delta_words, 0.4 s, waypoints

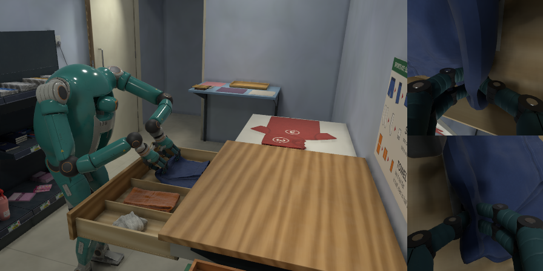R -183 696 1464, 48 80 37, 84 -30 -44, 3, tips 0 -12 144, 12 9 144, -12 8 144. L -136 695 1618, 44 85 30, -86 30 42, 4, tips 0 10 143, 12 -12 145, -12 -10 145. Base. Camera 1476, 1 33 94, 100 -3 0

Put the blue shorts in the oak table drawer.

R right 0 tipaway 0 open 15t500488500i500516502m500516502 L away 1 tipright 1 open 14t500513501i500487501m500486501 B500500500
